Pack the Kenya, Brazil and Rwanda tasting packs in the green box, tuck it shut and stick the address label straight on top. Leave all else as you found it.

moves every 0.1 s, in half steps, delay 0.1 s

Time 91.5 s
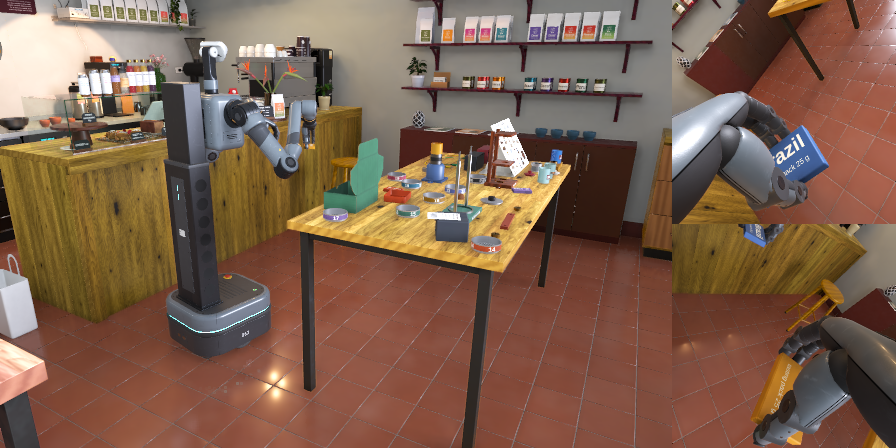C519 R464602885500600500497500600080t516496624i528592625m506593625r483593621e443613799 L409610967500600500415500448051t517487624i527420625m506420624r484420621e329620926

Ri501493500r499498501 L496498499i501507500r498501500 B511499492
R496496499i501493500r499498501 Li501507499r498501500 B504499497
Ri501493500r499498500 Li501507499r498501500
R497498498i501493501r499499500 Li501506499r498501500
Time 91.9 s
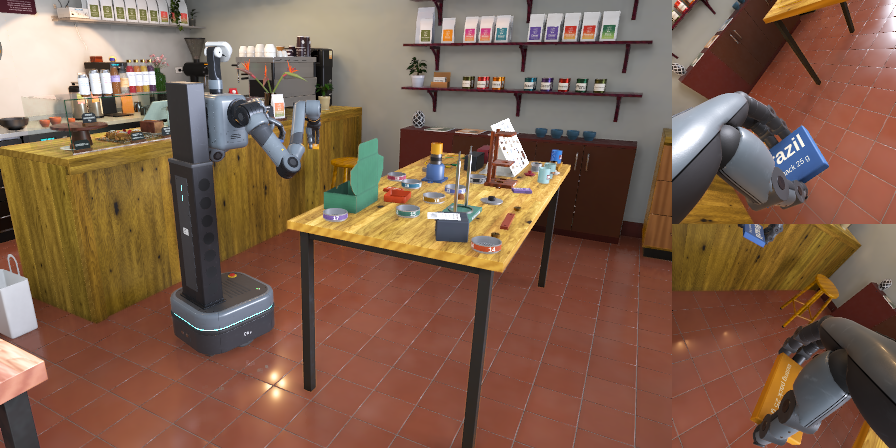C519 R467602886500600500498500600080t516496624i528592625m506593625r483593622e445613800 L412610968500600500414500448051t517487624i527420625m506420624r484420621e332620928

Ri501493501r499499500 Li501506500r498501500
Ri501493501r499498500 Li501506500r498501500
Ri501493500r499498500 Li501507500r498501500
Ri501493500r499498500 Li501507499r498501500
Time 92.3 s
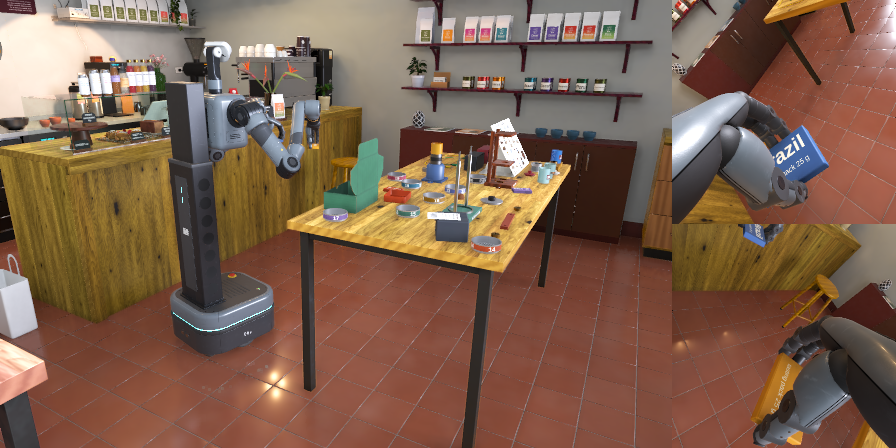C519 R467602886500600500498500600080t516496624i528592625m506593625r483593621e445613800 L412610968500600500414500449051t517487624i527420625m506420624r484420621e332620928

Rt501512502i501493500r499498500 Li501507499r498501500
Ri501493501r499498500 Li501506499r498501500
Ri501493501r499498500 Li501506500r498501500
Ri501493501r499498500 Li501506500r498501500 B500500500
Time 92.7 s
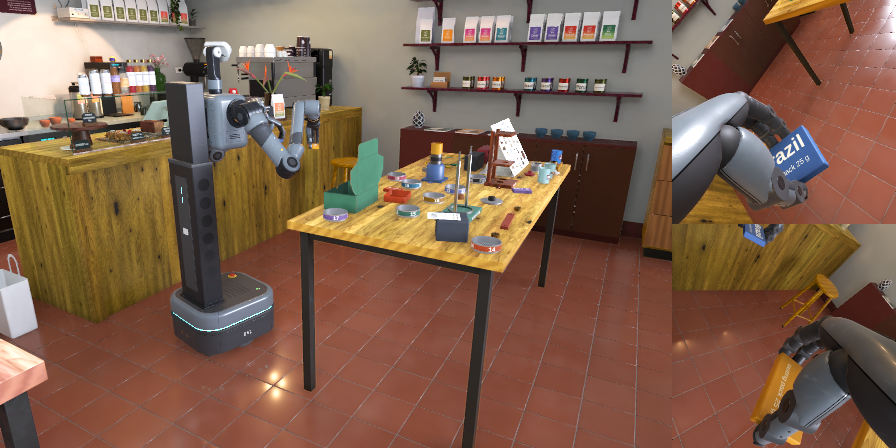C519 R467602885500600500499500600080t517496624i528592625m506593625r483593621e445613799 L413610968500600500414500449051t517487624i527420625m506420624r484420621e332620928

Ri501492500r499498500 Li501507500r498501500 B501500496
Ri501492500r499498500 Li501507499r498501500 B502500489
Ri501493500r499498500 Li501507499r498501500 B503500480
Ri501493501r499498500 Li501506499r498501500 B504500472
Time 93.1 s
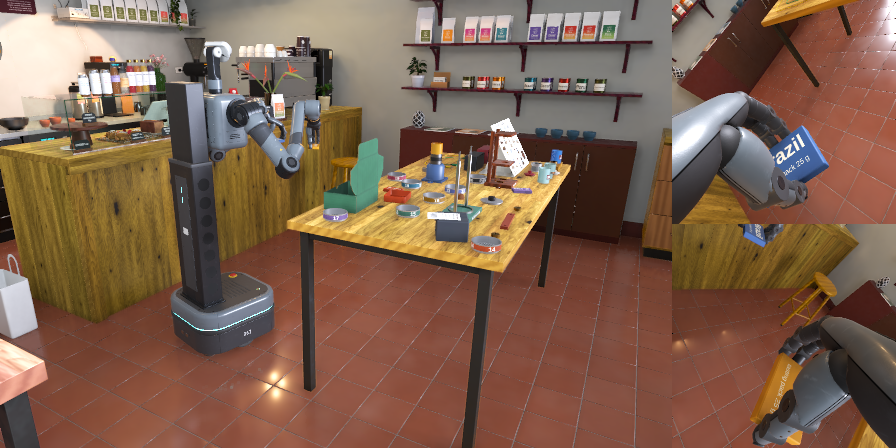C519 R468602882500600500502500600080t517495624i528592625m506593625r483593621e444613797 L417610966500600500413500452051t517487624i527420625m506420624r484420621e335620929

R501500498i501493501r499498500 Li501506500r498501500 B505500464
Ri501493501r499498500 L501500498i501506500r498501500 B506500457
R501500498i501493500r499498501 Li501507500r498501500 B508500451
Ri501493500r499498501 L503500499i501507499r498501500 B509500445
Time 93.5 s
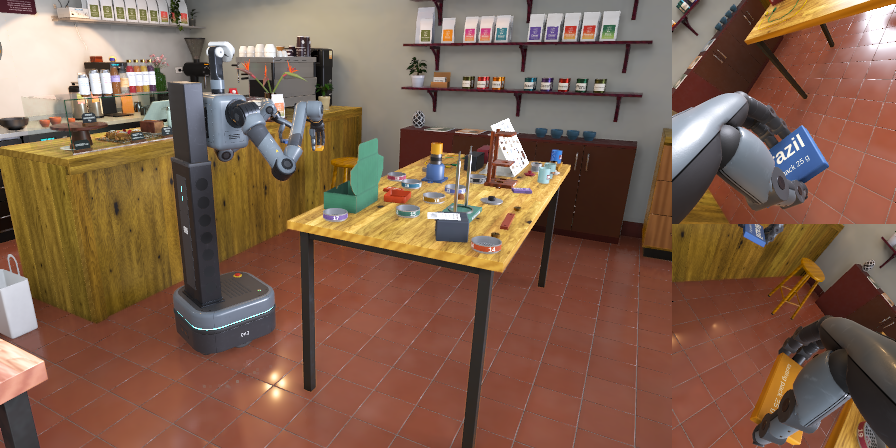C519 R475602868500600500515500599080t517496624i528592625m506593625r483593621e439613787 L434610958500600500407500463051t517487624i527420625m506420624r484420621e349620932

R501500498i501493500r499498500 L503500499i501507499r498501500 B509499440
Ri501493501r499499500 Li501506499r498501500 B509499435
Ri501493501r499499500 L499498497i501506500r498501500 B510499429
Ri501493501r499498500 Li501506500r498501500 B511499425
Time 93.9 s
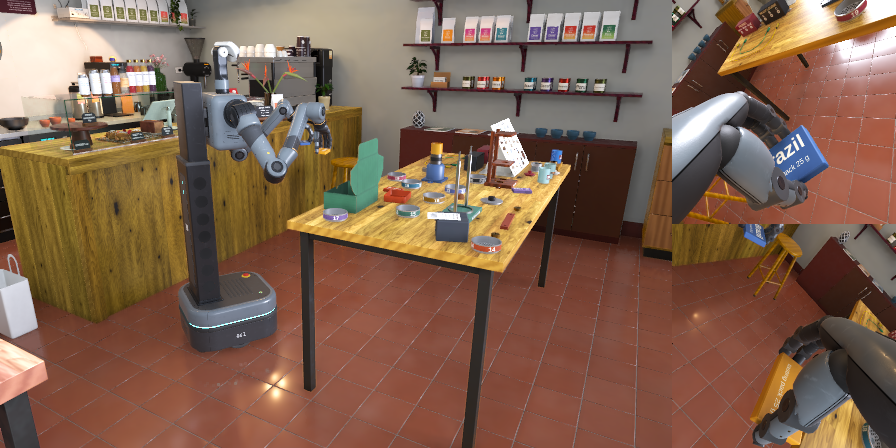C519 R481602846500600500534500594080t517496624i528592625m506593625r483593621e430613773 L460610942500600500402500482051t517487624i527420625m506420624r484420621e370620933

R501500498i501492500r499498500 Li501507500r498501500 B512499422
Rt500512501i501492500r499498500 Li501507499r498501500 B512499419
Ri501493500r499498500 Li501507499r498501500 B512499418
Ri501493501r499498500 Li501506499r498501500 B512499418
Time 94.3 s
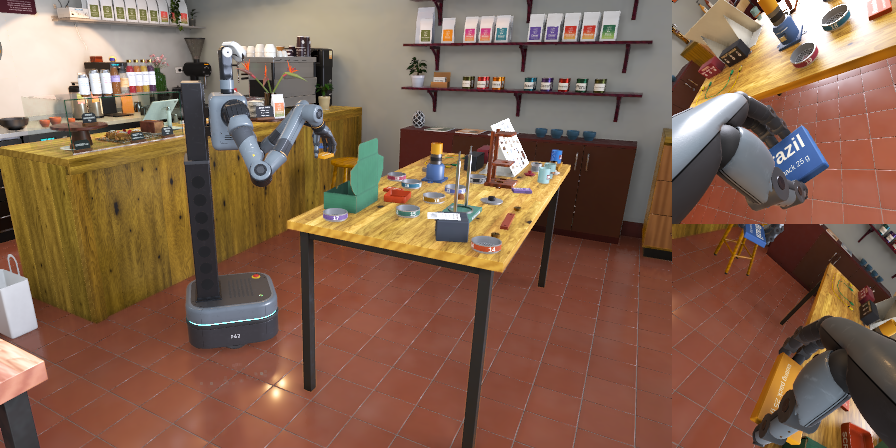C519 R482602813500600500558500581080t517496624i528592625m506593625r483593621e415613759 L488610911500600500400500510051t517487624i527420625m506420624r484420621e396620929

Ri501493501r499498500 Li501506500r498501500 B512499417
R498500499i501493501r499498500 Li501506500r498501500 B511499419
Ri501492501r499498500 Li501507500r498501500 B511498420
Ri501493500r499498500 Li501507499r498501500 B511498422
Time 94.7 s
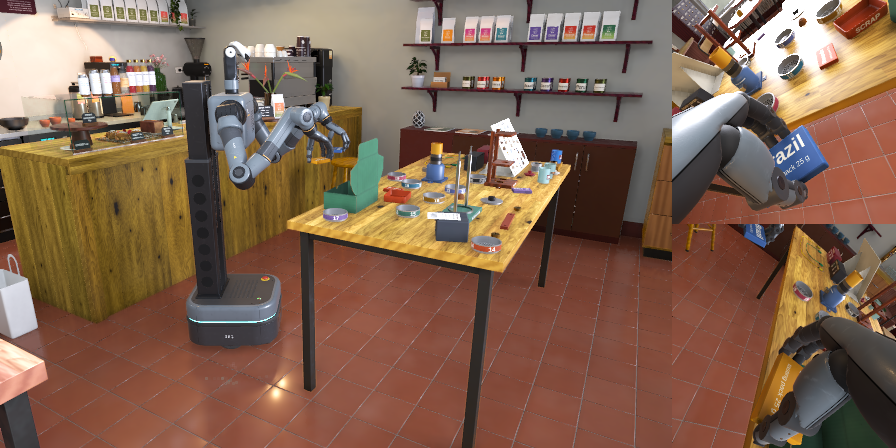C519 R476602788500600500574500567080t517496624i528592625m506593625r483593621e397613748 L503610883500600500405500531051t517487624i527420625m506420624r484420621e420620918

Ri501493500r499498500 Li501507499r498501500 B511498426
Ri501493500r499498500 Li501506499r498501500 B510498432
Ri501493501r499498500 Li501506500r498501500 B509498436
Ri501493501r499498500 Li501506500r498501500 B508498441
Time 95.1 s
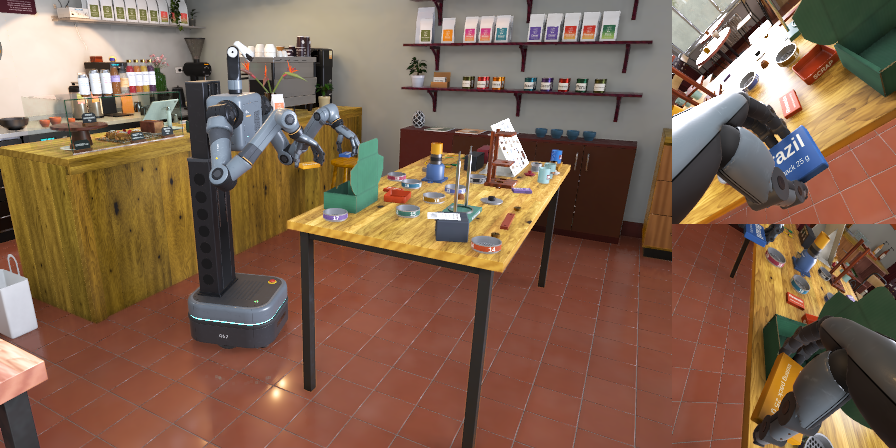C519 R466602765500600500587500550080t517496624i528592625m506593625r483593621e379613743 L512610852500600500414500551051t517487624i527420625m506420624r484420621e439620904

Ri501493501r499498501 Li501507500r498501500 B507498447
Ri501493500r499498501 Li501507499r498501500 B506498453
R502498501i501493500r499498500 Li501507499r498501500 B505499460
Ri501493500r499499500 L501500503i501506499r498501500 B504499467
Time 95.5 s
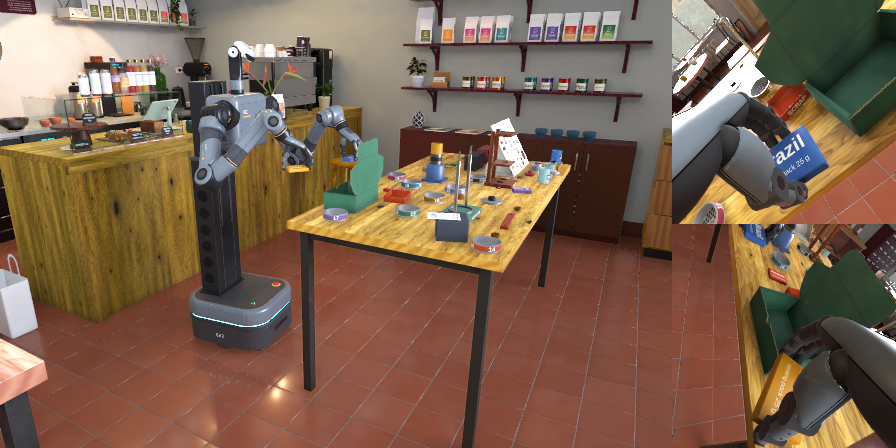C519 R456602751500600500593500537080t517496624i528592625m506593625r483593622e368613742 L514610831500600500422500562051t517487624i527420625m506420624r484420621e449620892

R501500503i501493501r499499500 L499500504i501506500r498501500 B503499474
Ri501493501r499498500 Li501506500r498501500 B502499482
Ri501493501r499498500 Li501507500r498501500 B501499490
R501498503i501493500r499498500 L501498503i501507499r498501500
